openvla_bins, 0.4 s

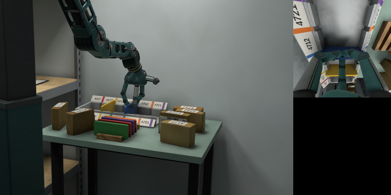R -60 31 1662, -13 97 22, -74 6 -67, 5, tips 0 -8 148, 7 4 149, -15 8 152. Base. Camera 455, 2 -98 -22

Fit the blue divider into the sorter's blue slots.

128 135 130 128 128 128 0 128 128 128 128 128 128 128 128 128 128 128 128
